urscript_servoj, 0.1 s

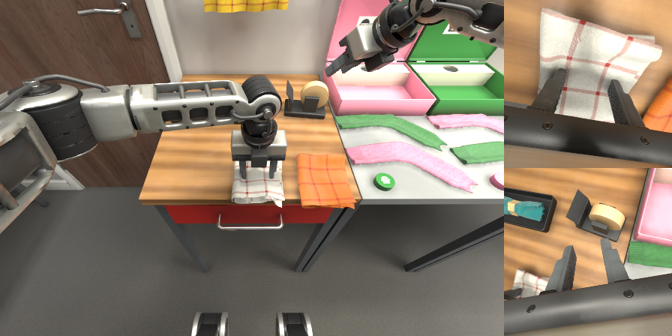R joints 91 49 -88 91 -98 56 19, 598 -193 995, 53 31 -79, 44 -90 -5, 34. L joints 75 10 -92 82 -104 83 73, 439 -14 816, 0 0 -100, 1 -100 0, 56. Torso joints 385. Base. Head 0 52. Camera 115 0 1251, 62 0 -79, 0 -100 0
servoj([1.5930, 0.8587, -1.5341, 1.5871, -1.7048, 0.9772, 0.3318]) # right
rq_move(177) # right
servoj([1.3132, 0.1750, -1.6070, 1.4312, -1.8143, 1.4520, 1.2818]) # left
rq_move(125) # left
set_torso([0.385])
set_base([0.000, 0.000, 0.0000])
set_head([0.0004, 0.9076])

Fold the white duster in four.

servoj([1.5927, 0.8584, -1.5338, 1.5854, -1.7035, 0.9769, 0.3301]) # right
servoj([1.3068, 0.1309, -1.6123, 1.4135, -1.8192, 1.4561, 1.3084]) # left
